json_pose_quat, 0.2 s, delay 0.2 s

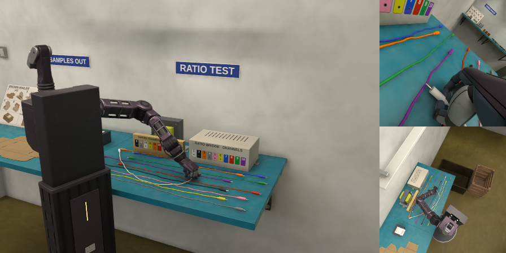R -322 -482 -1, 2 -6 -100, -95 -33 0, 2, tips 15 29 90, 15 48 91, 6 38 53, -9 36 47, -18 35 43. Base. Camera -1280 645 724, 62 -72 -30, -76 -65 0
{"arm": {"position": [-0.322, -0.482, -0.001], "rotation": [0.020, 0.814, -0.580, 0.028], "gripper": 0.002, "thumb": [0.015, 0.029, 0.090], "index": [0.015, 0.048, 0.091], "middle": [0.006, 0.038, 0.053], "ring": [-0.009, 0.036, 0.047], "little": [-0.018, 0.035, 0.043]}, "base": [0.000, 0.000, 0.000]}

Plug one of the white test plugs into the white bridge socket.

{"arm": {"position": [-0.321, -0.483, 0.000], "gripper": 0.000, "thumb": [0.016, 0.035, 0.088], "index": [0.016, 0.042, 0.088], "middle": [0.006, 0.037, 0.053], "ring": [-0.009, 0.036, 0.046], "little": [-0.017, 0.034, 0.043]}}
